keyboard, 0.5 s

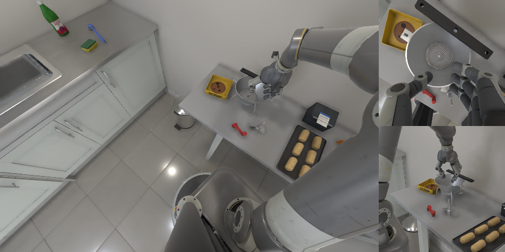R 356 545 456, 2 98 19, 99 1 -12, 42, tips 0 -34 176, 30 31 178, 0 32 178, -30 31 178. Camera 1577, 0 90 43, 100 0 0

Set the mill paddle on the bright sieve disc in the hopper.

> d11 r11 s55 i11 q16 j1
